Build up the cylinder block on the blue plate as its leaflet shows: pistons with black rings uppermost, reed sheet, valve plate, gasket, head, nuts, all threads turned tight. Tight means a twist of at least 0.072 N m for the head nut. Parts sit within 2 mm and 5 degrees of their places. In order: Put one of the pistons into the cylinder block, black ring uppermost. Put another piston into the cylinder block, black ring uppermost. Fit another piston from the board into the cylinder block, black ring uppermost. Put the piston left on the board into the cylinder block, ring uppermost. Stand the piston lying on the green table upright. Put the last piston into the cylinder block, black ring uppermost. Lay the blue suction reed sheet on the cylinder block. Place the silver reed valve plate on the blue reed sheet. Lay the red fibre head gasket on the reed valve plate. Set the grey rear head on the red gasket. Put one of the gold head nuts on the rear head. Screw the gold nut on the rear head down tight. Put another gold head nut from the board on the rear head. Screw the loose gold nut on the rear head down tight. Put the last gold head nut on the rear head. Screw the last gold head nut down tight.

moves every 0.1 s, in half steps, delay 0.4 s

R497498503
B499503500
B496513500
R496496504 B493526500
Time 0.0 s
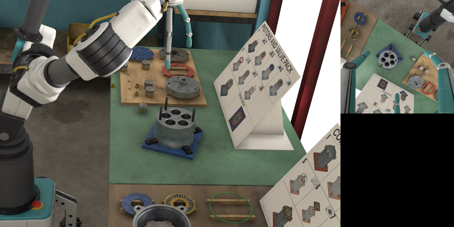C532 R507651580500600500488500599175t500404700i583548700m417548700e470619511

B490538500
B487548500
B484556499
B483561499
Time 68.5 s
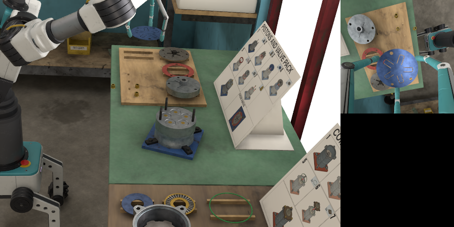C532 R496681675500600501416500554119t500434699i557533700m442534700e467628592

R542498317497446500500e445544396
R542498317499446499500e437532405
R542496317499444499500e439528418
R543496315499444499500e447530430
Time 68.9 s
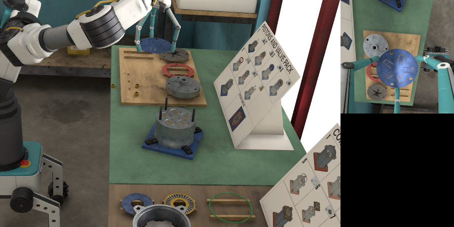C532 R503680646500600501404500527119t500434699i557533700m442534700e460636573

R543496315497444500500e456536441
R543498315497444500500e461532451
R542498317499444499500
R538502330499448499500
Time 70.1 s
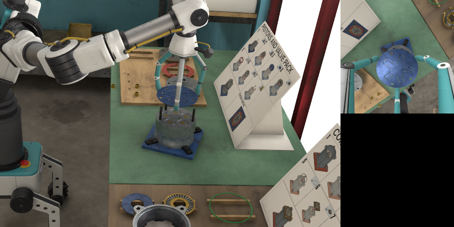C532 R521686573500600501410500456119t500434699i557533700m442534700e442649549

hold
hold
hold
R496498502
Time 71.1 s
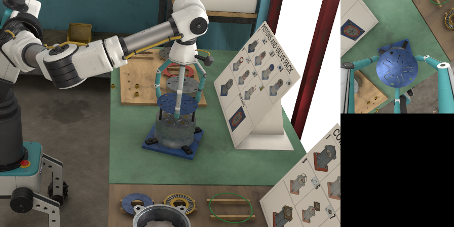C532 R521689572500600501410500456119t500434699i557533700m442534700e442651547

R497506503
R497506503
hold
hold
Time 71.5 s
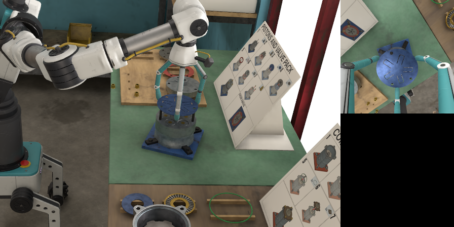C532 R521691572500600501410500456119t500434699i557533700m442534700e442651547

hold
hold
R496498502
R496502502
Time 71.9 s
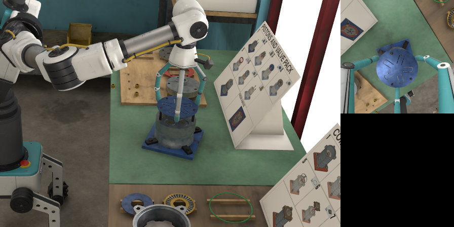C532 R521692572500600501410500456119t500434699i557533700m442534700e441652547

R496508502
R499514501
R499518501
R499520501e496508496
R497522503e500506497
R497522503
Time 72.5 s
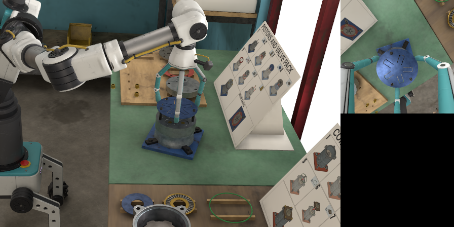C532 R521693572500600501410500456119t500434699i557533700m442534700e441653546

R496522502
R496520502t500502500i497499500m503498500
R499514501t500501500i499500500m501499500
R497504503t500499500i501500500m499500500
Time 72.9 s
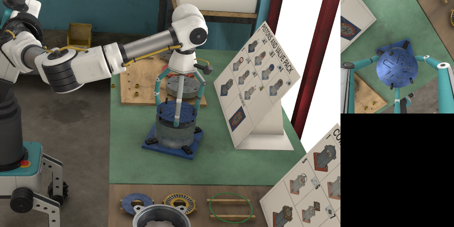C532 R521697572500600501410500456119t500434699i557533700m442534700e440654546

Rt500499500i501500500m499501500
Rt500498500i502501500m498501500
Rt500497500i502501500m498501500
Rt500494500i505503500m495503500
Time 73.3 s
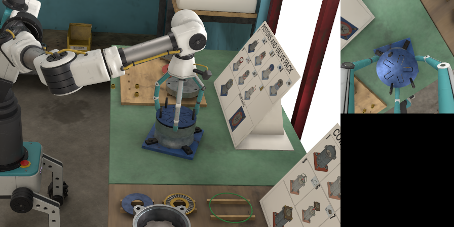C532 R521700572500600501410500456121t500434699i557533700m441534700e440655545

Rm497502500
hold
hold
hold
hold
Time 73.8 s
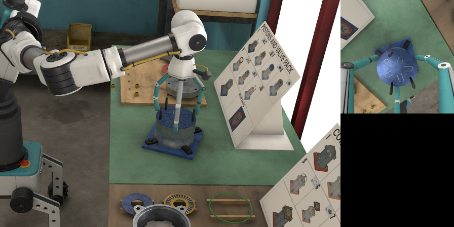C532 R521700572500600501410500456133t500427699i563536700m437537700e440655545

R499476501
R497452503
R498414509
R497390524
R498400571497502500500e533446544
R499426623497506500500
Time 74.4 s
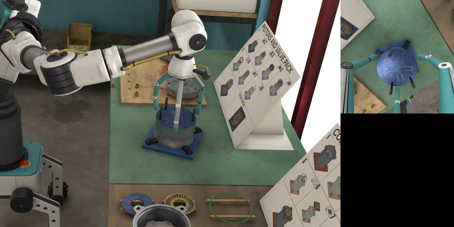C532 R521697572500600501410500456133t500427699i563536700m437537700e440654546

R498460666497508500500
R499480686500508500500
R498492693500508500500
R497496694501508501500e562472578
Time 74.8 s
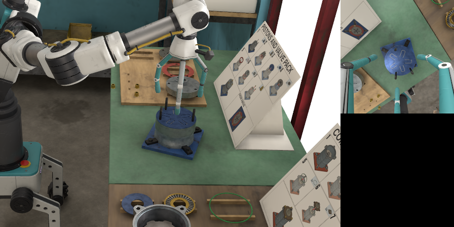C532 R522684580500600500410500457133t500427699i563536700m437537700e445646551

R497498697501508501500
R495498696501510501500
R498498695501510499500
R497498694501510499500
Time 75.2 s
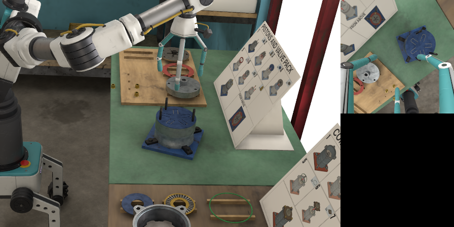C532 R522681609500600499408500461133t500427699i563536700m437537700e454641562

R498498695501508499500
R497498697503508500500e553480632
R498498695501508499500
R497500694501510499500
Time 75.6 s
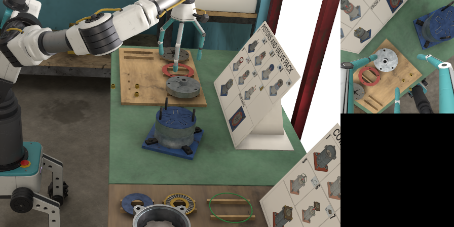C532 R522681639500600499406500466133t500427699i563536700m437537700e464637578

R497506694501510499500
R497514694501510499500
R498532690500508500500
R497554679501508499500
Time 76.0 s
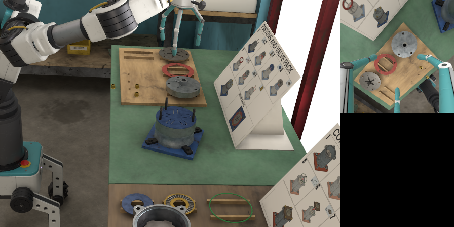C532 R523681673500600499404500471133t500427699i563536700m437537700e472633600

R498582652501508499500
R497600619501508499500
R498600577
R496586543e513540525
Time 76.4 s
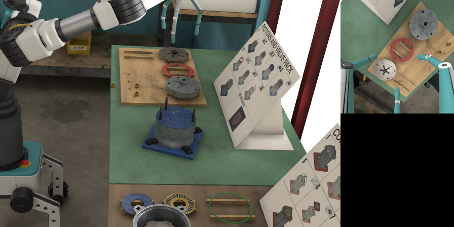C532 R523687702499600499403499475133t500427699i563536700m437537700e476634626

R497562519
R496540507
R497526503
R499516501
